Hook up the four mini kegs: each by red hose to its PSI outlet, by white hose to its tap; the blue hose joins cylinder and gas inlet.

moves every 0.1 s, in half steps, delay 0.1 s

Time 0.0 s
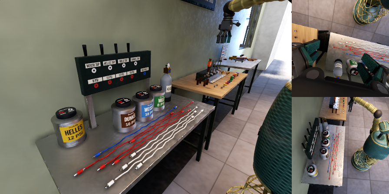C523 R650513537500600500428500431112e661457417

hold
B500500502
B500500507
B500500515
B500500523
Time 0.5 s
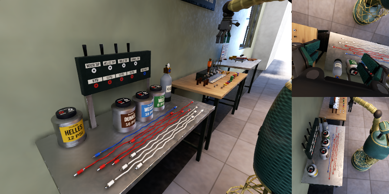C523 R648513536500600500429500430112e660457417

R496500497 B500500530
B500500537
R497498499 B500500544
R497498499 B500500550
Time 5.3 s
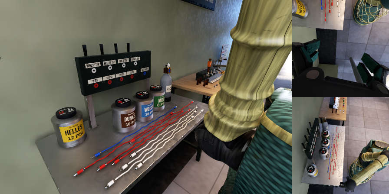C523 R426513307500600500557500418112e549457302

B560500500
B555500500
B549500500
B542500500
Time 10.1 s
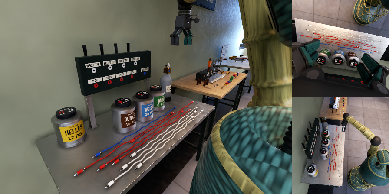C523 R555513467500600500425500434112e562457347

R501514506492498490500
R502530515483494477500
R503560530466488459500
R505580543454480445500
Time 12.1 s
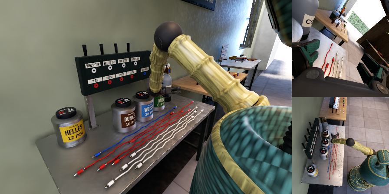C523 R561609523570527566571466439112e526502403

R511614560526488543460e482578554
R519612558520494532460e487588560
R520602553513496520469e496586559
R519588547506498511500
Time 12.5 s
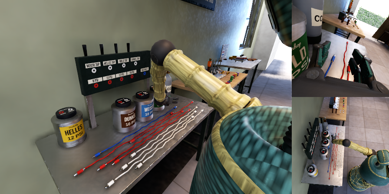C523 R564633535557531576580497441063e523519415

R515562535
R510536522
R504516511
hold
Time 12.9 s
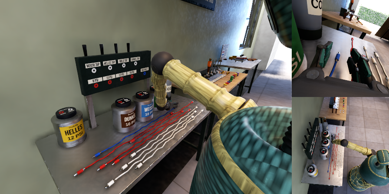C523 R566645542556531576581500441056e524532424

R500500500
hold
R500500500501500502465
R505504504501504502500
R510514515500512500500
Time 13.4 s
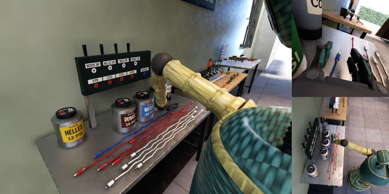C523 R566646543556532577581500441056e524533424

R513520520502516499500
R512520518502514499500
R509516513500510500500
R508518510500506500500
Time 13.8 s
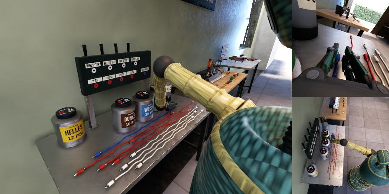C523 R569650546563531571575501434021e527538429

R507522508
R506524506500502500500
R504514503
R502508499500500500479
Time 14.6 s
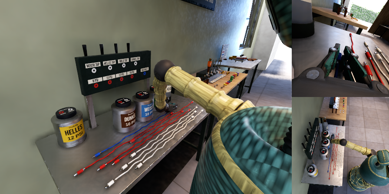C523 R571654548566530569572500431014e529543433

hold
R498496501e508488502
R500484500
R507458492498496501500
R510432485495490496500
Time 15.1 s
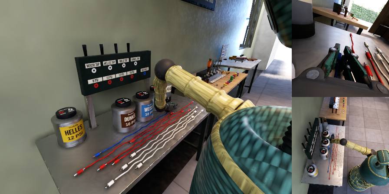C523 R571653548565531569572500431014e529541433

R514408488488480491500e507414464
R519398497478470489500e522396461
R521392509466456492500e548374462
R520390516458448494500e583362468
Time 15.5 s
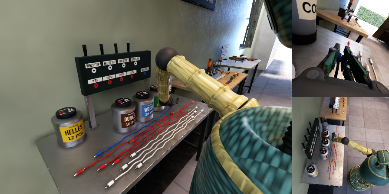C523 R573636546556534575582491443014e531524425

R519396517454444503500e621360479
R516408516451446511500e632376482
R514412517455448518500
R510412518461448528500
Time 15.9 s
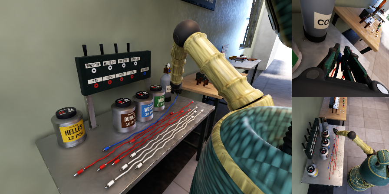C523 R577614550526560576596479483014e552496419

R510412518465450535500e634442503
R514408517475452546500e645458511
R513402520487454555500e652474519
R509404529503456563500e657496528
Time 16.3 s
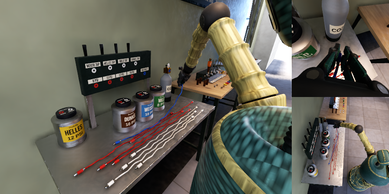C523 R580595553483577561597504522014e580483419

R503412542521458566500e652520539
R494430560533464564500e642546554
R484452579540472556500e630574570
R477472586535482542500e600586573
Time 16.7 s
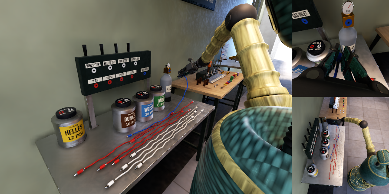C523 R580576561435552555576539552014e610486426

R469486581523490526500e548580562
R470492562513496511500
R472494536
R478492514504502503500
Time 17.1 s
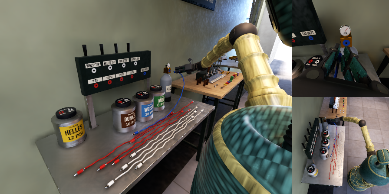C523 R576574578421528555561543566014e621501438

R481490499
hold
hold
hold
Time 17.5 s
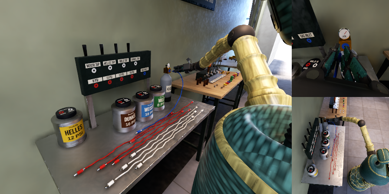C523 R573572580421526556562542567014e620501439

hold
hold
R506512524
R502512537
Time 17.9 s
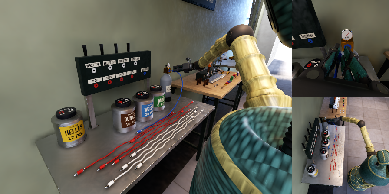C523 R572572579421526556562542567014e620503440

R492508539499500498500
R490502531
R488498520
R487496509
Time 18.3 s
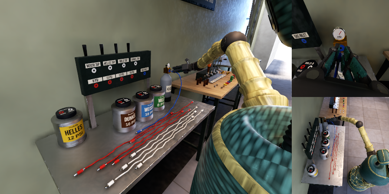C523 R572575588421527556562543566014e616510445

R487496505
R489498506
R491500509
R493500508
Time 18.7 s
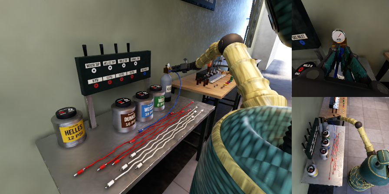C523 R570574590422527556562542566014e614512446

R494500506
hold
R496498502
hold
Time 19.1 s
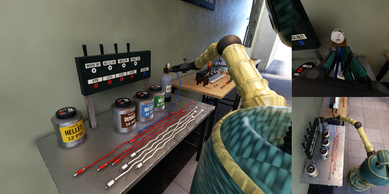C523 R569574591421527555561542566014e613514447

hold
R485498506503502501500
R476498511504502503500
R476498511
R487498505
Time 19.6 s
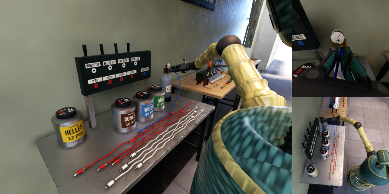C523 R568575592422526556562542566014e613514448

R494498501
R501498497500500500510
R503498496500500500505
R503498494500500500500
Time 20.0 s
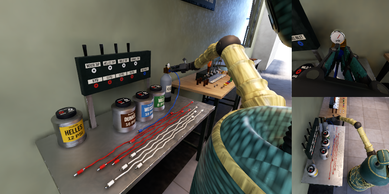C523 R568575592422527556562542566019e613514447

R511502487
R519508480e521488493
R518510479499498498500e523490492
R513506482e515492494
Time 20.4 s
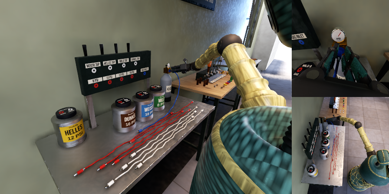C523 R570576589422527556562542566019e615512447

R503504489
hold
R495498498
R496498497500500500481
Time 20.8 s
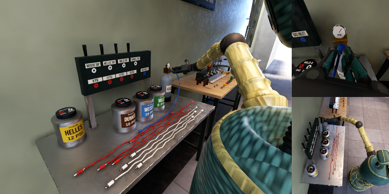C523 R571577587421527555562542567019e617511446

hold
hold
hold
hold
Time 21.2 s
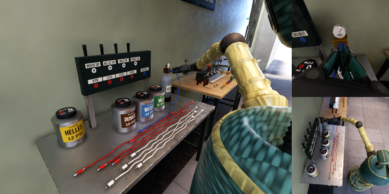C523 R571577587421527555562542567008e616511446

hold
R496496500
R487498505
R479498512501500502500
R470498516502500504500
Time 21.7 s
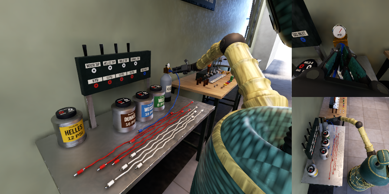C523 R571577587421528555562542567007e616511446

R466498521
R461498520
R461498517
R465498515504500503500
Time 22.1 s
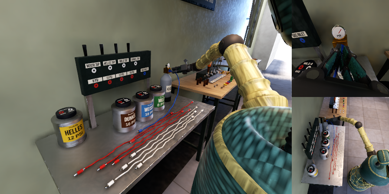C523 R570577588421528555561543566007e615513447

R465498515
hold
hold
R475500509
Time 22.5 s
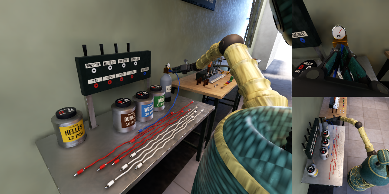C523 R570577588421527555561542567007e614513447

R488500502501500502500
R497500499500500500500
R496500497
R498500496500500500500
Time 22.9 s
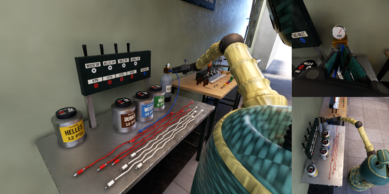C523 R570577588421527555561543567007e615511446

R501500497500500500524
hold
hold
hold
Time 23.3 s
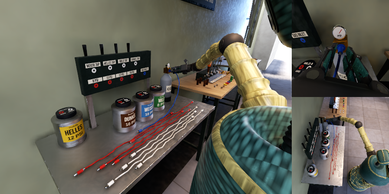C523 R570577588421527555561542567032e615511446

hold
R507498496
R514486488
R530472476
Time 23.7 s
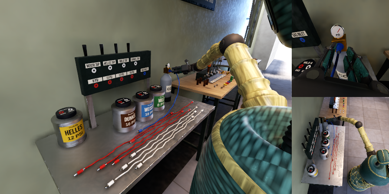C523 R572577588421527555561543566032e616512446

R543460467
R560450455500498500500e545456466
R570448445500494500500e554454461
R564460435500488500500e551458460
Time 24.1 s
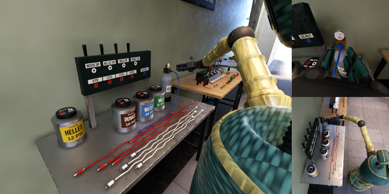C523 R583568580421527555561542567032e622504440

R542480427501482497500e541464463
R502508417501476497500
R469530407502472499500
R444546403503470501500
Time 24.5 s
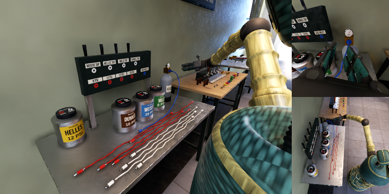C523 R588566564414527544551541575032e631496432

R432554403504468500500
R428558403504466498500e497502504
R426560404504466498500e495506507
R425558402504464500500e490508510
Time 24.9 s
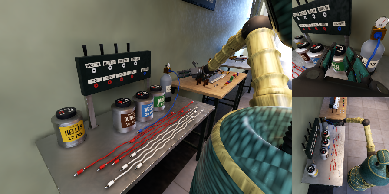C523 R574578544407527524533539586032e632494430

R425558402504464500500e483512514
R425558402504464500500e479514516
R427558401507464501500
R427558401507462501500
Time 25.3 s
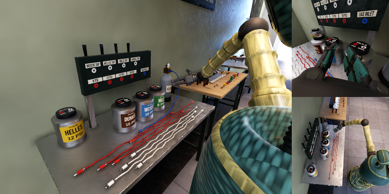C523 R559590523403526501511535593032e630496432

R428558403507462501500
R428558403510464501500
R427558401511464503500
R427558401511464503500e461526524
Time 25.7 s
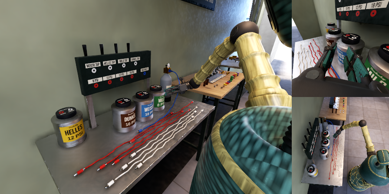C523 R543603503406525478486528595032e623499436

R428560403511466503500
R430560402514466504500
R428558403515468506500
R428558403515470506500
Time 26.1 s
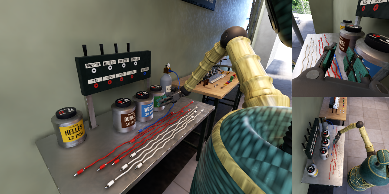C523 R528615482413526458462519591032e614504441

R429558404516470505500
R430558406516472505500
R429560413516474505524
R431566442515478506500
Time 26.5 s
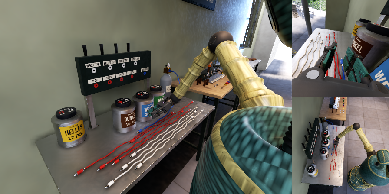C523 R512628462422528444443507582032e600509445

R433570471511484503500
R443568500507492501500
R452560517
R469544522
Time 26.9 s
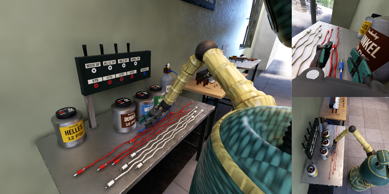C523 R499642458428531438435500576056e586520449

R481528515500500500500
R491512509
hold
hold
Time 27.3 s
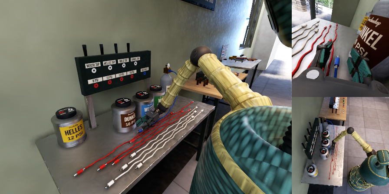C523 R495648461428530438434500576056e580527451

hold
hold
R500506500500498500465
R503512501500496500500
R501516502
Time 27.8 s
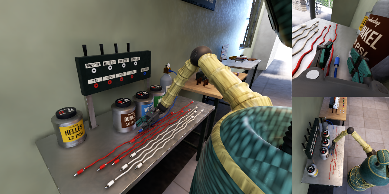C523 R495648461428531437434500575054e580528452

R500514500
R495508503501502502500
R493506508501506502500
R495512507500506500500
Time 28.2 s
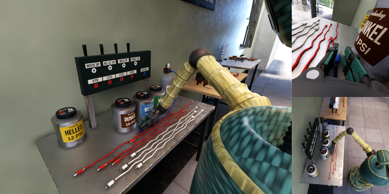C523 R495651461429530437434500575021e579530453

R496518502500502500508
R497514499
hold
hold
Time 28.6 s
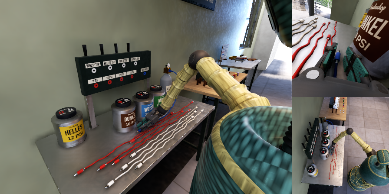C523 R494653463427530438435499576028e579533454

hold
hold
R503504496
R504502495
hold
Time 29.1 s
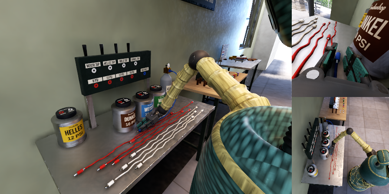C523 R494653463427530439435499576028e579533454

R503502496
hold
hold
R502502499501500497490
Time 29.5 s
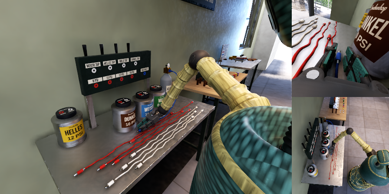C523 R495653462427530439436499576028e580533454

R502502499501500497471
hold
R501502497500500500500
hold
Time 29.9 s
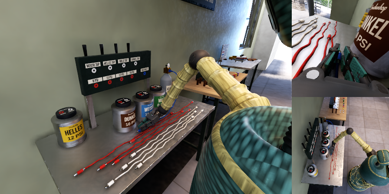C523 R495653462427530439436499577014e580532453

hold
R503492496
R507480496
R520464491
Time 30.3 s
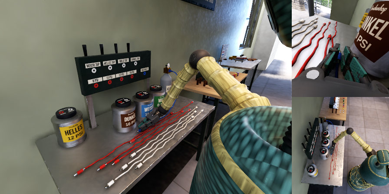C523 R495653462427530439436500577014e580532453

R540452485498498496500
R559438486487496489500
R567426493473492476500
R564414508454490459500
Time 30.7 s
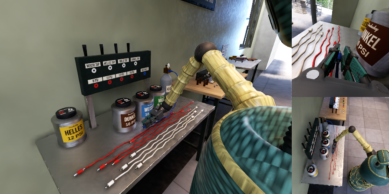C523 R505641460429530436435508576014e585522450

R556402522439490443500
R547392536430500436500
R540386544429516438500
R538384548436538446500
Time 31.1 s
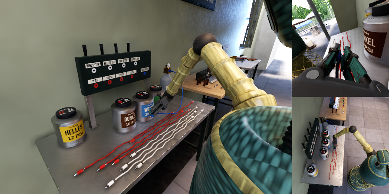C523 R516620465441524423449563559014e580511443

R534384550447558454500
R533384548460572465500
R532388549474582473500
R532394549492584482500
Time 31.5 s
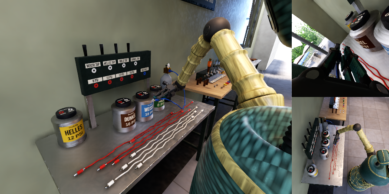C523 R524596476418520447496591542014e587495433

R532396549508582486500
R534392550529580491500
R538388552550576495500
R539392549564568501500
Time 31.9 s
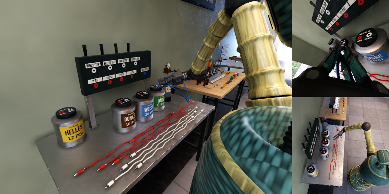C523 R531573487404529505528585544014e594471406

R534402545571556504500e489452401
R522428536561540503500e455476436
R511452524545526503500e430494464
R504474511527514503500e443504484
